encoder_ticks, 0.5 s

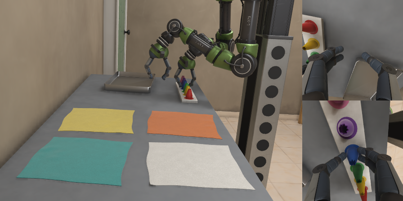R joints -57 -25 127 -36 -85 -117, 272 -47 36, 0 0 -100, -99 15 0, 25, tips 0 -23 145, 12 19 147, -12 19 147. L joints -25 -8 127 -18 -82 -155, 426 99 107, 0 0 -100, 100 7 0, 44, tips 0 31 145, 12 -30 147, -12 -29 147. Torso joints 675. Base. Camera 490 1510 397, -3 -96 -28, -100 1 5
1403,1769,3497,1640,1084,714,25,0,-23,145,12,19,147,-12,19,147,1767,1952,3492,1842,1110,288,44,0,31,145,12,-30,147,-12,-29,147,675,0,0,2048

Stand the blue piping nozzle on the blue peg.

1403,1768,3497,1640,1084,715,31,0,-27,146,12,23,147,-12,23,147,1767,1952,3492,1842,1110,288,44,0,32,145,12,-30,147,-12,-30,147,675,0,0,2048
